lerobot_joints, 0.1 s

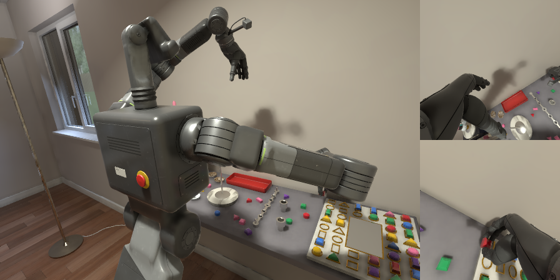R joints 55 54 -71 79 47 -47 43, 568 -375 71, -1 0 -100, 99 -13 -1, 17, tips 15 29 124, 25 61 125, 6 62 125, -10 41 57, -22 41 51. L joints 128 4 -77 75 88 -103 72, 420 -66 591, 0 0 -100, -100 0 0, 96, tips 15 12 123, 21 -106 124, 4 -106 125, -13 -107 122, -28 -104 102. Torso joints 377. Base. Camera -379 -496 608, 76 58 -29, 58 -81 -9
{"right_j1.pos": 55.1, "right_j2.pos": 53.6, "right_j3.pos": -70.6, "right_j4.pos": 78.8, "right_j5.pos": 47.0, "right_j6.pos": -47.1, "right_j7.pos": 43.4, "right_grip.pos": 18, "right_thumb_x.pos": 15.0, "right_thumb_y.pos": 29.3, "right_thumb_z.pos": 124.3, "right_index_x.pos": 24.5, "right_index_y.pos": 60.8, "right_index_z.pos": 125.4, "right_middle_x.pos": 6.0, "right_middle_y.pos": 62.3, "right_middle_z.pos": 125.3, "right_ring_x.pos": -10.2, "right_ring_y.pos": 40.8, "right_ring_z.pos": 56.6, "right_little_x.pos": -21.5, "right_little_y.pos": 40.7, "right_little_z.pos": 51.5, "left_j1.pos": 128.3, "left_j2.pos": 3.7, "left_j3.pos": -76.6, "left_j4.pos": 75.4, "left_j5.pos": 87.7, "left_j6.pos": -103.3, "left_j7.pos": 71.6, "left_grip.pos": 100, "left_thumb_x.pos": 15.1, "left_thumb_y.pos": 12.0, "left_thumb_z.pos": 123.1, "left_index_x.pos": 21.1, "left_index_y.pos": -105.7, "left_index_z.pos": 124.2, "left_middle_x.pos": 4.0, "left_middle_y.pos": -106.2, "left_middle_z.pos": 125.3, "left_ring_x.pos": -12.5, "left_ring_y.pos": -106.9, "left_ring_z.pos": 121.6, "left_little_x.pos": -28.1, "left_little_y.pos": -104.4, "left_little_z.pos": 102.2, "t1.pos": 376.6, "forward.pos": 0.0, "left.pos": 0.0, "turn_left.pos": 0.0}

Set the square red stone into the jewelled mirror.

{"right_j1.pos": 56.4, "right_j2.pos": 52.5, "right_j3.pos": -71.0, "right_j4.pos": 68.4, "right_j5.pos": 58.8, "right_j6.pos": -40.0, "right_j7.pos": 25.2, "right_grip.pos": 3, "right_thumb_x.pos": 16.3, "right_thumb_y.pos": 44.6, "right_thumb_z.pos": 120.1, "right_index_x.pos": 22.8, "right_index_y.pos": 53.1, "right_index_z.pos": 122.6, "right_middle_x.pos": 5.6, "right_middle_y.pos": 55.3, "right_middle_z.pos": 122.4, "right_ring_x.pos": -10.1, "right_ring_y.pos": 42.7, "right_ring_z.pos": 55.8, "right_little_x.pos": -21.4, "right_little_y.pos": 41.7, "right_little_z.pos": 50.6, "left_j1.pos": 128.3, "left_j2.pos": 3.8, "left_j3.pos": -76.6, "left_j4.pos": 75.5, "left_j5.pos": 87.7, "left_j6.pos": -103.4, "left_j7.pos": 71.6, "left_grip.pos": 100, "left_thumb_x.pos": 15.1, "left_thumb_y.pos": 12.0, "left_thumb_z.pos": 123.1, "left_index_x.pos": 21.1, "left_index_y.pos": -105.7, "left_index_z.pos": 124.2, "left_middle_x.pos": 4.0, "left_middle_y.pos": -106.2, "left_middle_z.pos": 125.3, "left_ring_x.pos": -12.5, "left_ring_y.pos": -106.9, "left_ring_z.pos": 121.6, "left_little_x.pos": -28.1, "left_little_y.pos": -104.4, "left_little_z.pos": 102.2, "t1.pos": 376.5, "forward.pos": 0.0, "left.pos": 0.0, "turn_left.pos": 0.0}
